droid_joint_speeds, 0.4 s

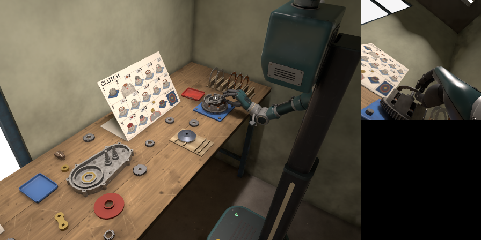R joints -26 18 -6 73 13 65 3, 367 -241 90, 96 9 -28, 28 5 96, 4, tips 16 37 124, 24 56 125, 7 55 125, -10 43 56, -22 42 51. Torso joints 900. Base. Camera -135 881 861, 45 -65 -61, -81 -58 2

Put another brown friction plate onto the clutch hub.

[-0.24, 0.04, 0.07, 0.43, 0.08, -0.55, -0.05, 0.76, 0.000, -0.018, 0.000, 0.000, 0.015, 0.000, 0.000, 0.018, 0.000, 0.000, -0.005, 0.014, 0.000, -0.003, 0.014, 0.000, 0.000, 0.000, 0.000]
